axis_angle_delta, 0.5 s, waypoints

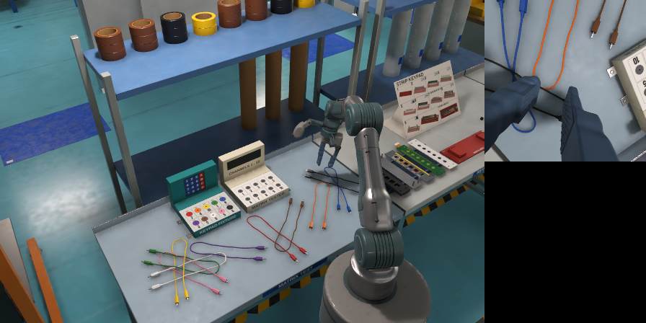R 576 -275 133, -2 24 -97, 74 66 15, 32. Base. Camera -483 817 1347, 65 -42 -63, -57 -82 -3

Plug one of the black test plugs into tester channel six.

position: 1.1 -0.3 -2.0; rotation: 0.43 0.05 -0.90 34.0
base: 0.0 0.0 0.0
